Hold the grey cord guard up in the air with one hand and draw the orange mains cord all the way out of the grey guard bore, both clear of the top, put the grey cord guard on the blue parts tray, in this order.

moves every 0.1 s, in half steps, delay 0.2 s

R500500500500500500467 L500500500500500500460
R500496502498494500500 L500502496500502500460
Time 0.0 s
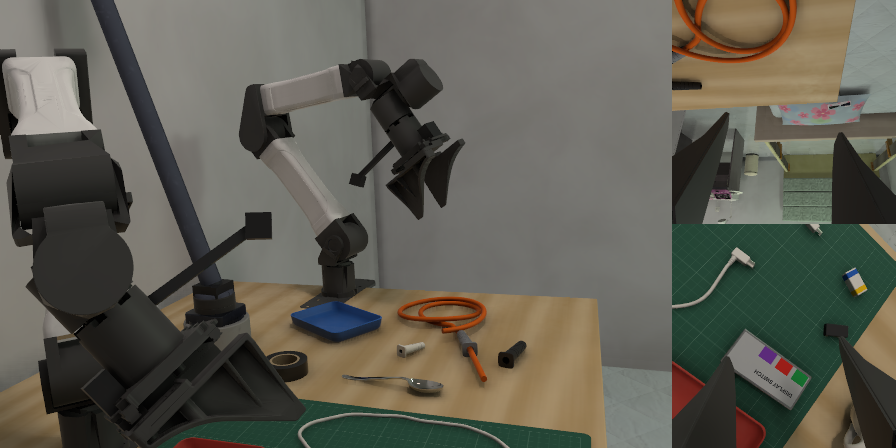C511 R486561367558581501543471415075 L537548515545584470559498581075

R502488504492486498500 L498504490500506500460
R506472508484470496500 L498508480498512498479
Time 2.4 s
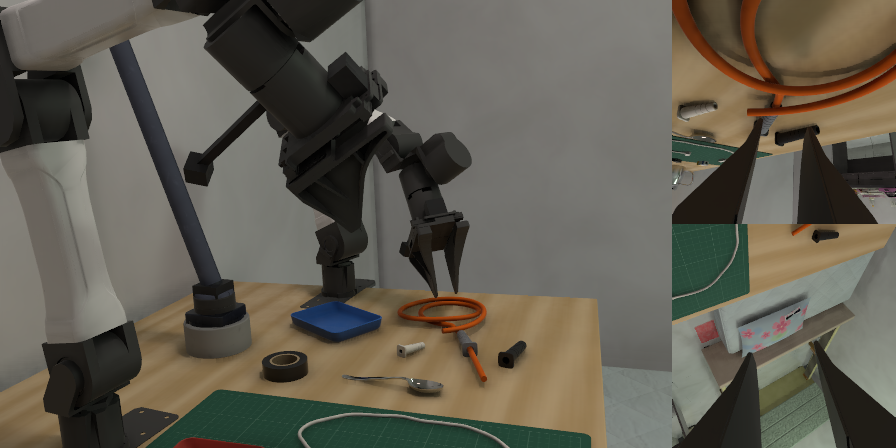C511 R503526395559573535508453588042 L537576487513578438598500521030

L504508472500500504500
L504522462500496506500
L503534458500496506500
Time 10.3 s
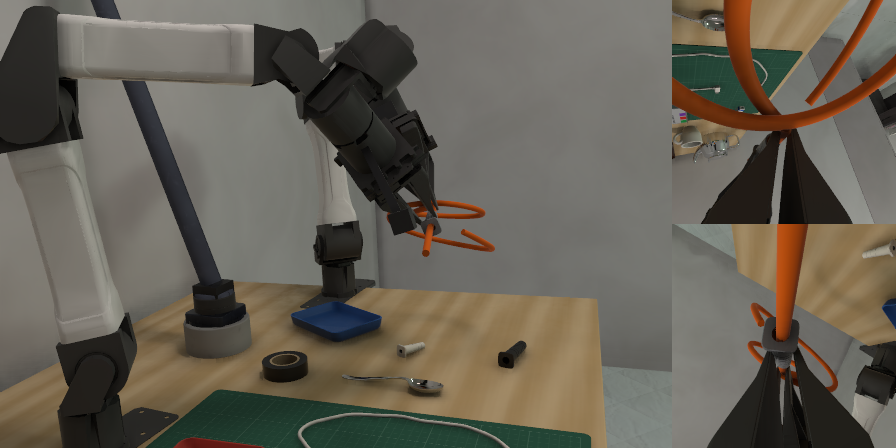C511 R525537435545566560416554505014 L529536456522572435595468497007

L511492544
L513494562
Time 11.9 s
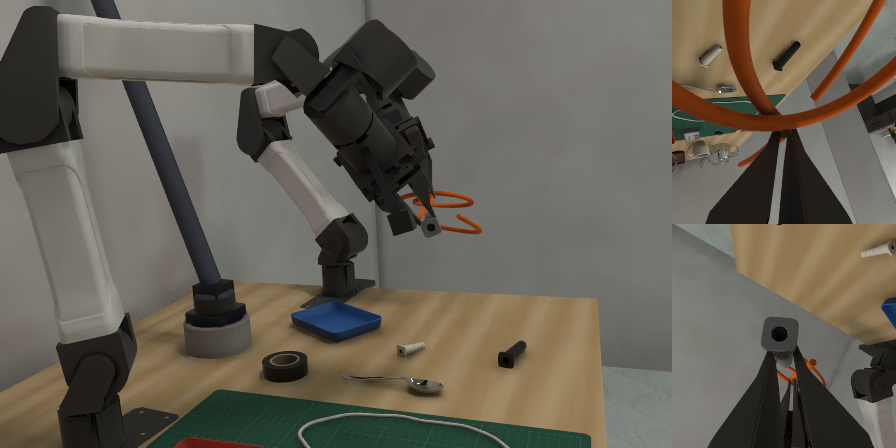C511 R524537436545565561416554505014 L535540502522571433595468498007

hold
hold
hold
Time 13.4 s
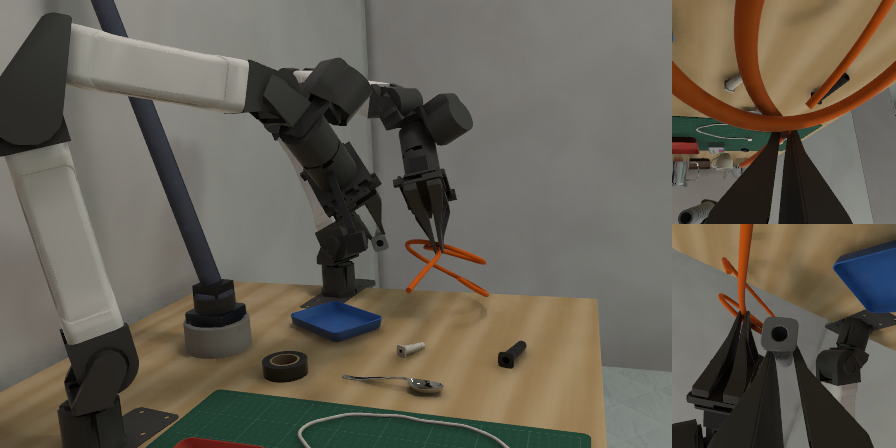C511 R510546460534567566410544501014 L535559489499577436598489486007

R453558595502494530500 L510582478506510516500
R455560589500494530500 L508572484502506510500
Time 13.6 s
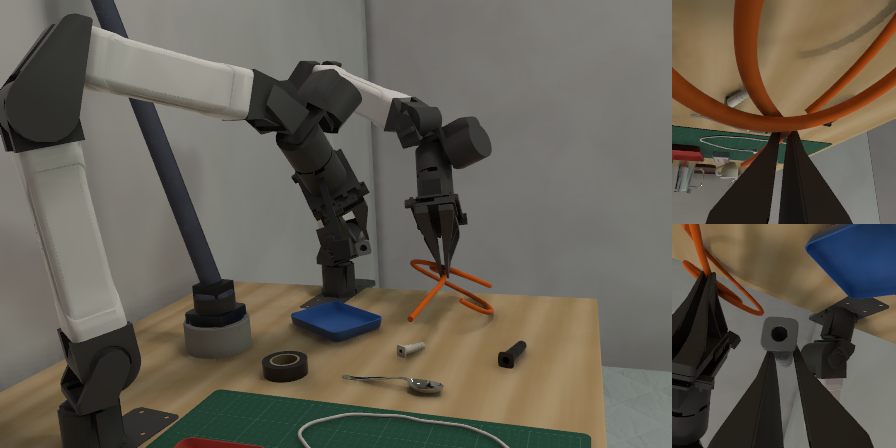C511 R504550471526568568407536500014 L536570485488578439598500482007

R461562584498492532500 L506560490500502504500
R465564576498494532500 L502548492
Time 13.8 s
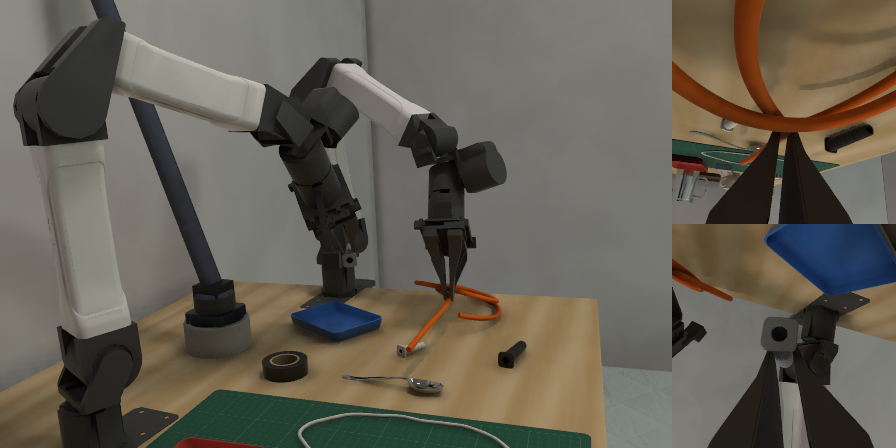C511 R499556480517571569403525498014 L537578483483579441598506479007

R475566558496496528500 L504532494
R480562536494496522500 L504520494
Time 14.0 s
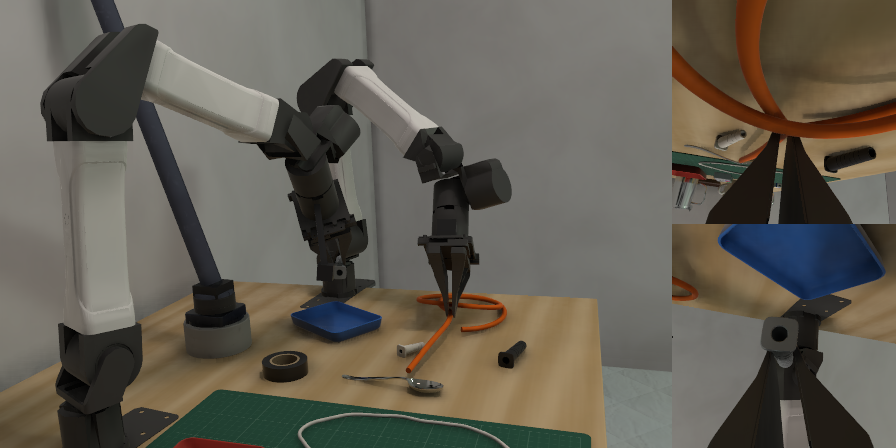C511 R496561486510572568402517496014 L537582482481579441597507479007

R490546520494498514500
R496530510498500508500
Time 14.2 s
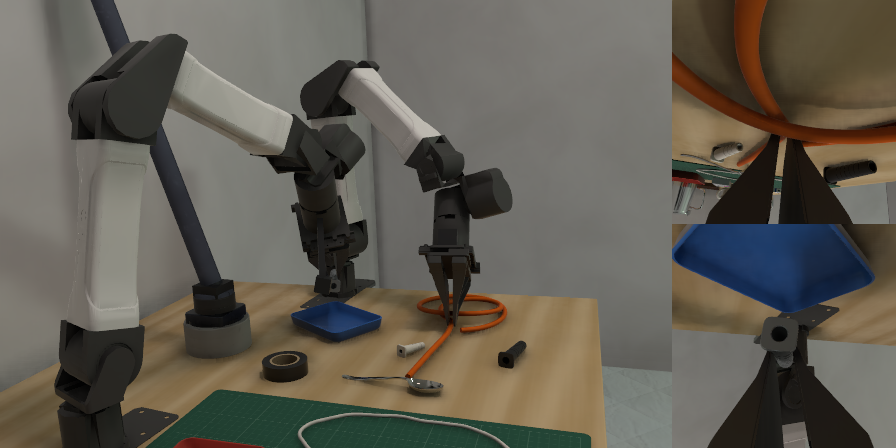C511 R493569493500574567400505495014 L537586482481579442597507479007

R498514504500500504500
hold
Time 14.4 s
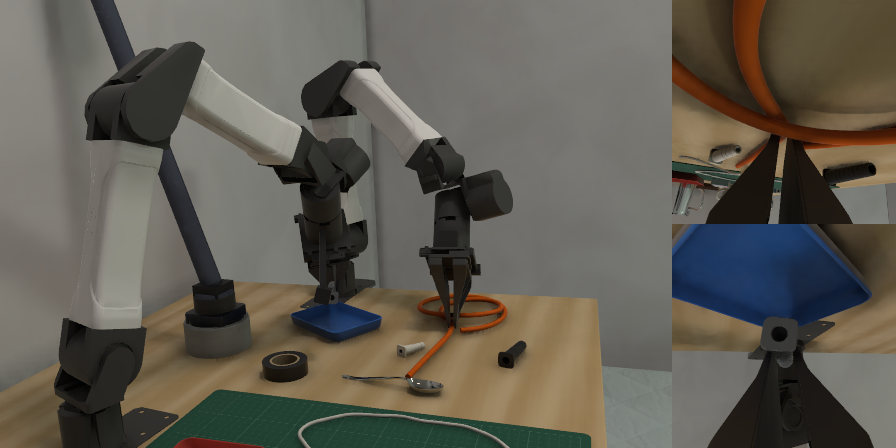C511 R492573494497576565400502494014 L537587482481579441597507479007

hold
R502516492500500502500
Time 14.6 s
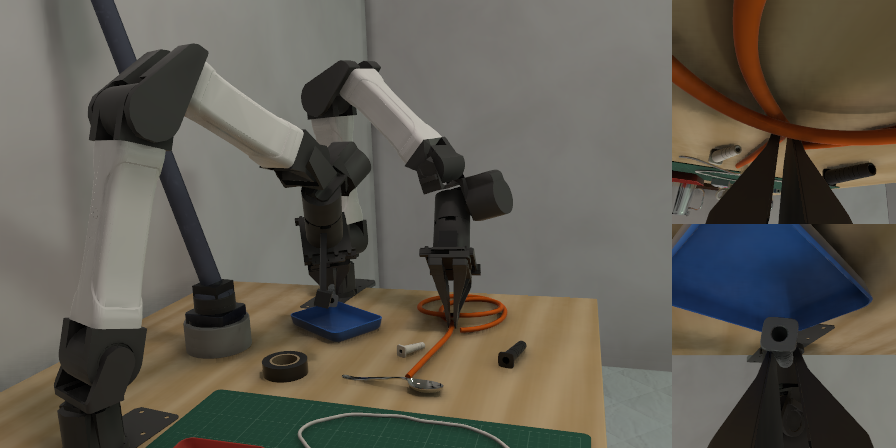C511 R492574494496576565400500494014 L537587482481579441597507479007

R504532482500500504500
R502548480498500506500
R504552482498500506500
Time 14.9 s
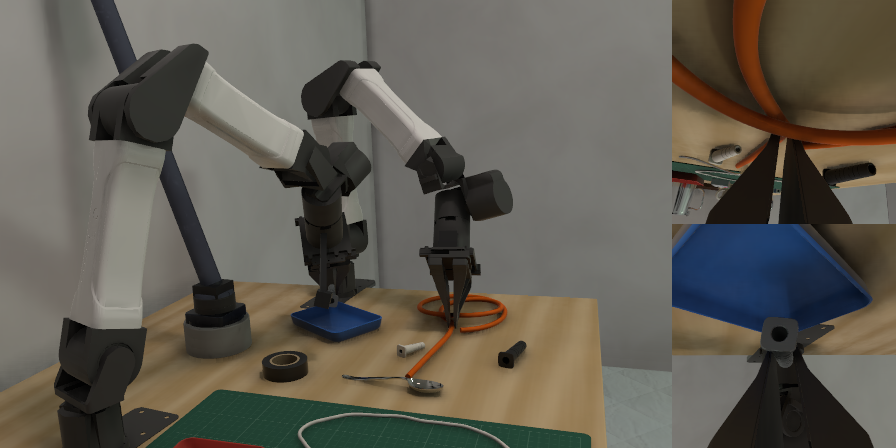C511 R492574494496576565400500494014 L537587482481579441597507479007

R504544488500498506500
R502532494
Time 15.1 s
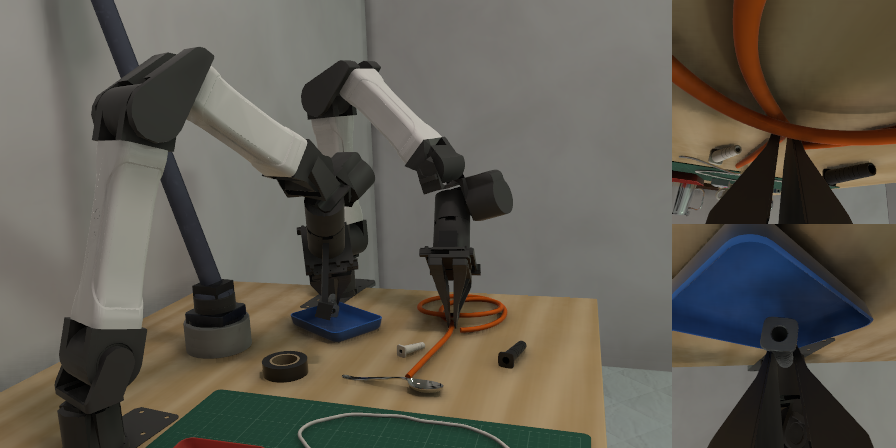C511 R492578492495576565400499494014 L537587482481579441597507479007

R502526494
hold
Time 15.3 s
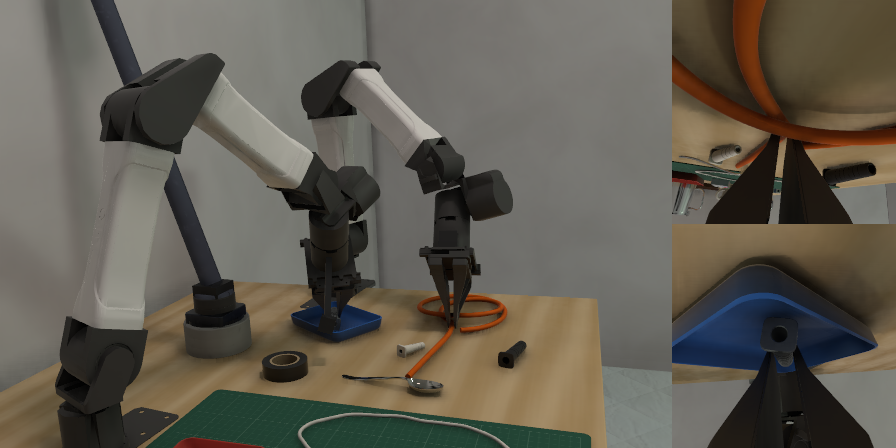C511 R493583491493575565400496494014 L537587482481579441597507479007

hold
R496526490494502504526 L500504498498502500523
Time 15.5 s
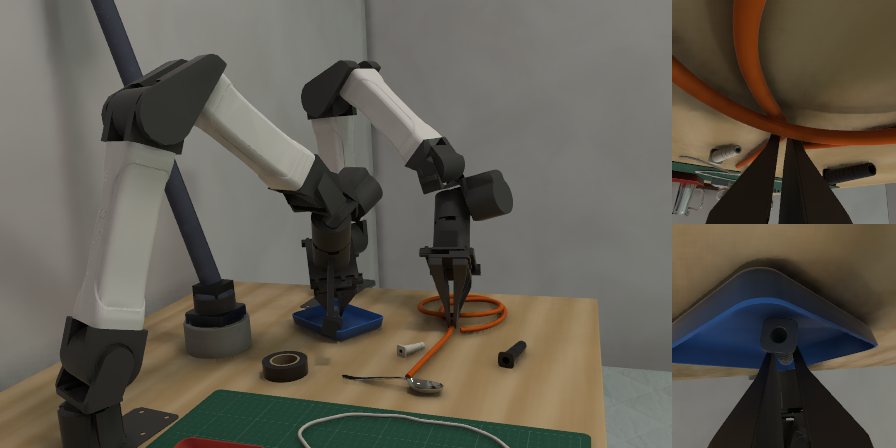C511 R493583491493574567400497493014 L537587482481579441597507479007

hold
hold
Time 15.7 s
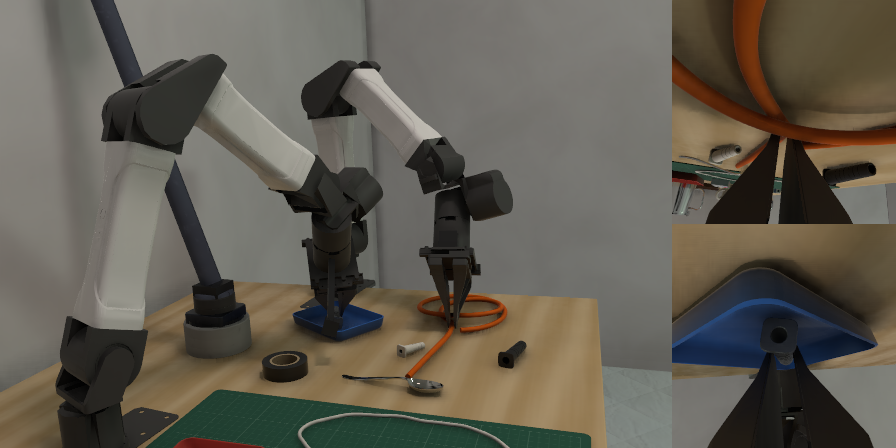C511 R493583491493574567400497493014 L537587482481579441597507479007

R498518490494500502500
R498516490 L496502500
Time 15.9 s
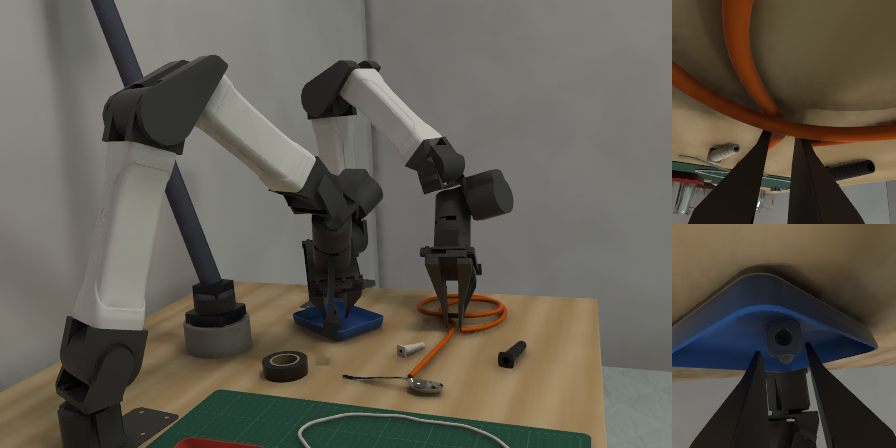C511 R493584491493574567400496493040 L538586482482578441597506478029

R500502488 L498494504
R502484486 L500478508
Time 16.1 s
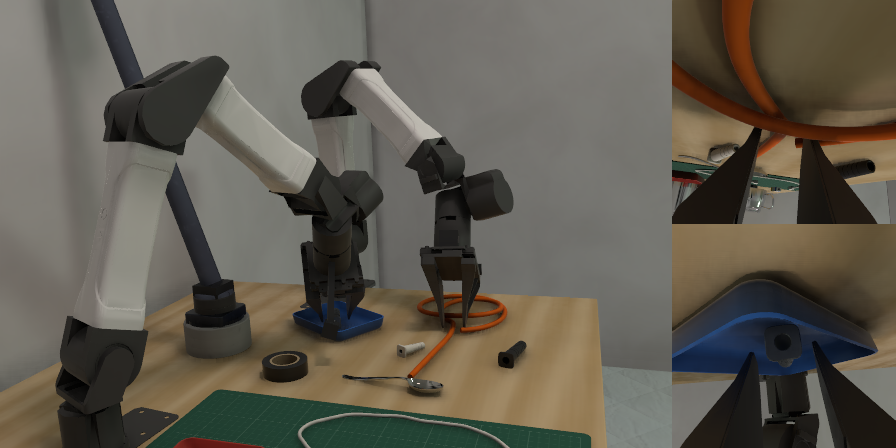C511 R493584491493574566400496493040 L538586481482578441597506478030

R504456474 L504452516500500500500
R506426466 L512426524
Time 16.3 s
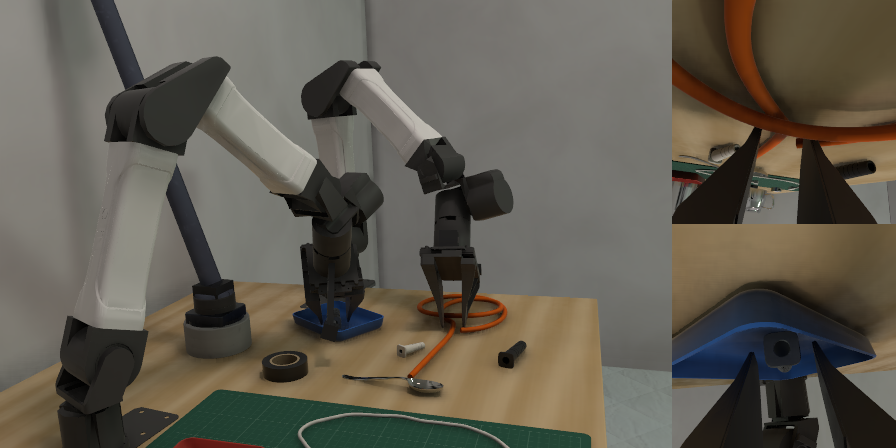C511 R493585490492575566400496493040 L538586482481579441597507478030

R510408462 L514412530
R510408462 L512412534
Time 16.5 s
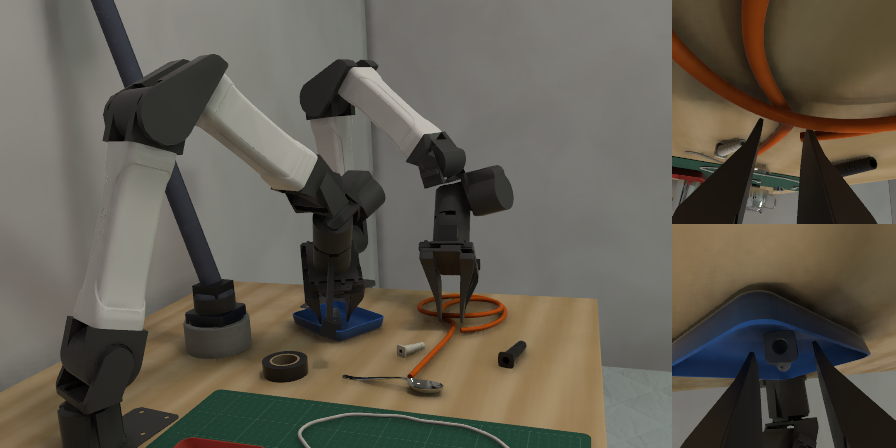C511 R493584489491576564400494494040 L538584483480579442597508478030

R506420462 L508420534
R502434464 L508430530
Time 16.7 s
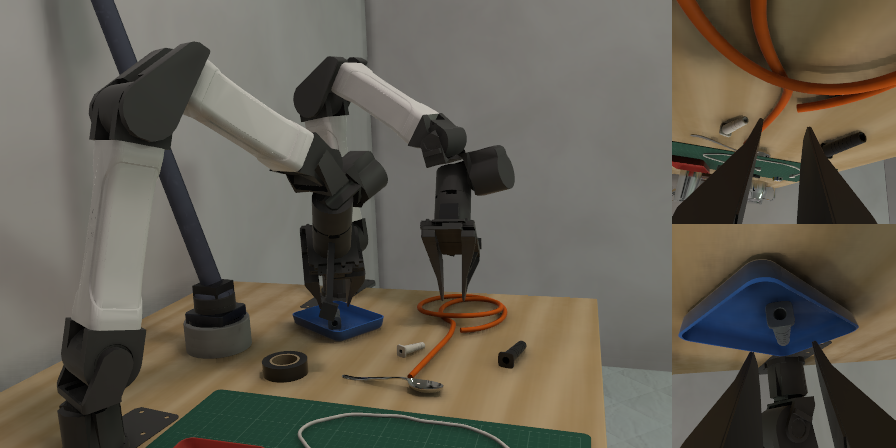C511 R494574484492576564400495494040 L539574486482579441597507478030

R502450474 L508446522
R502464484 L506464516
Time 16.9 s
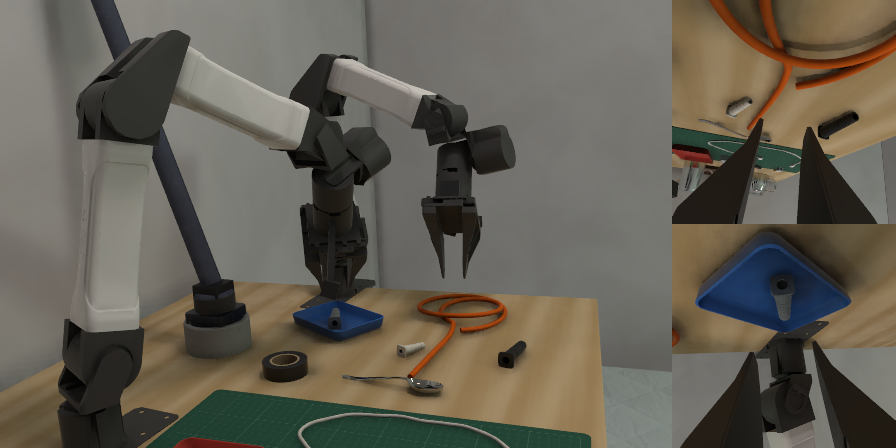C511 R494566480492576565400495494040 L540567490481579441597507478030

R502478492 L502480508
hold
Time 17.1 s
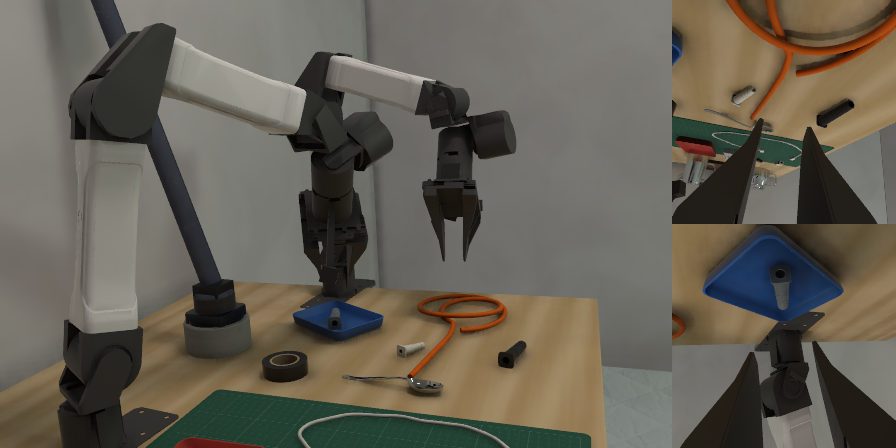C511 R494561477492576564400495494040 L541561492481579441597507478030

hold
hold
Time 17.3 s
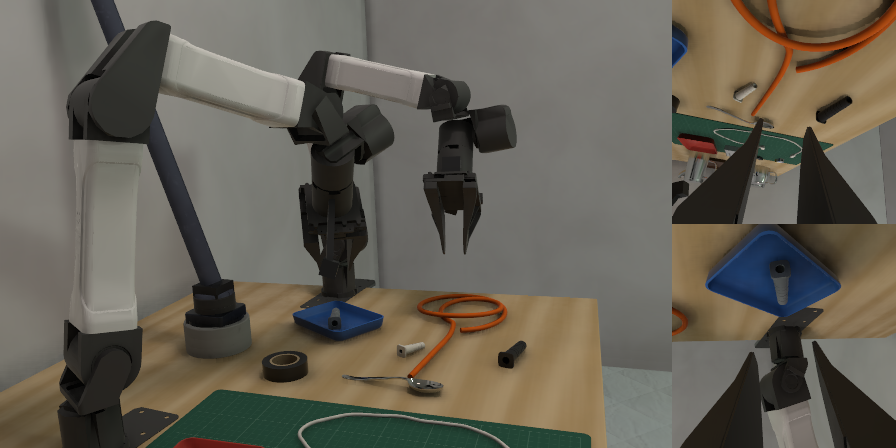C511 R495559476492576564400495494040 L542560494481579442597507478030

hold
hold
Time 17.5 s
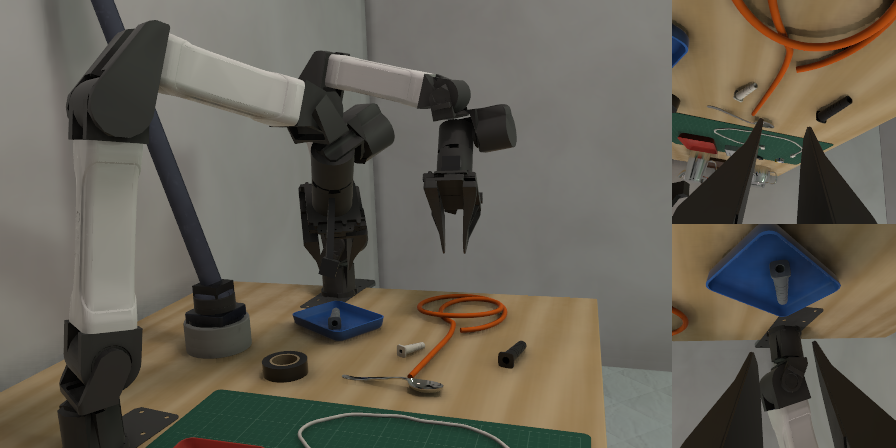C511 R494559476492576564400495494040 L541559494481579442597508478030

hold
hold
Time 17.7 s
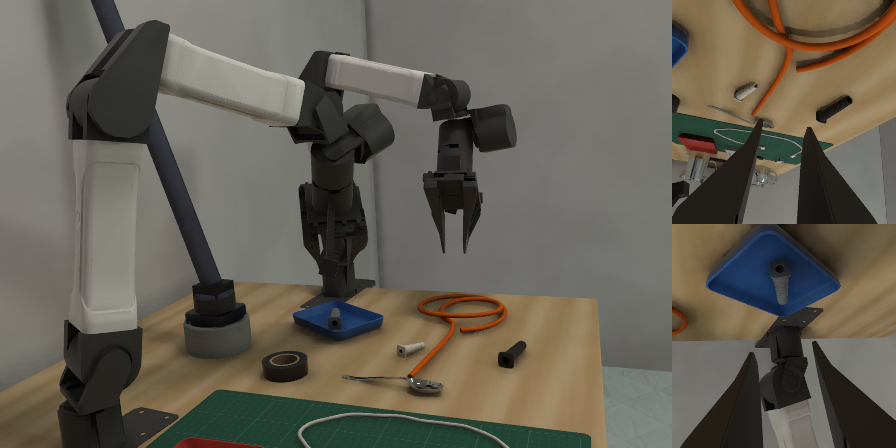C511 R494559476492576564400495494040 L541559494481579442597508478030

hold
hold
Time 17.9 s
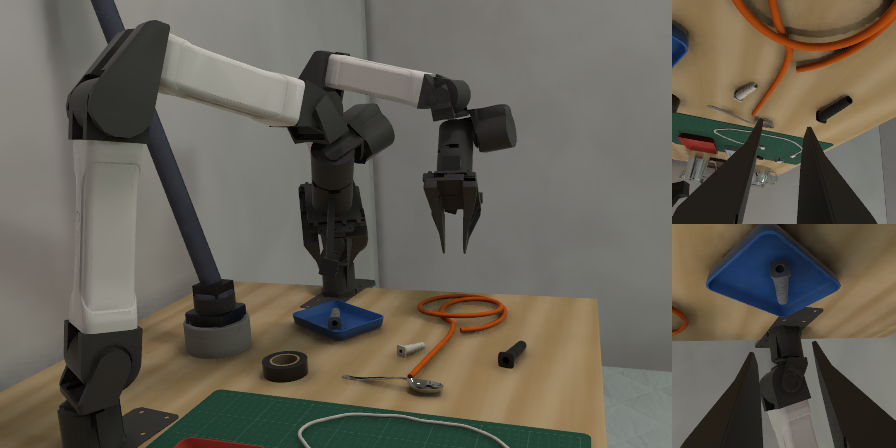C511 R494559476492576564400495494040 L541559494481579442597508478030

hold
hold
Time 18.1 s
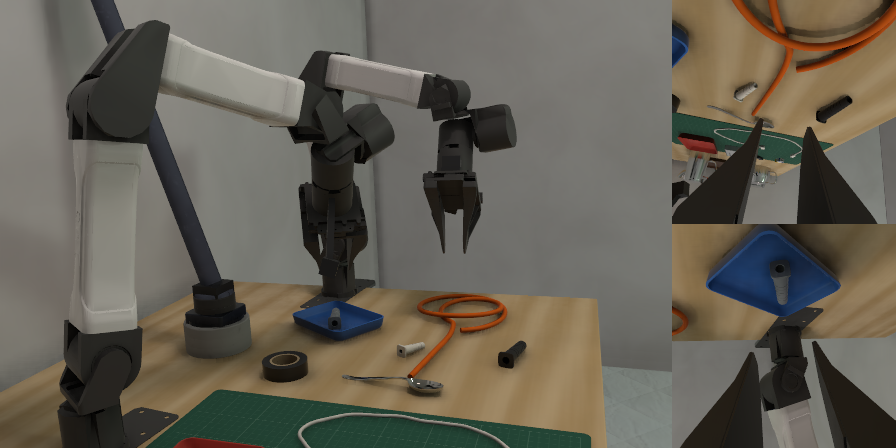C511 R494559476492576564400495494040 L541559494481579442597508478030

done
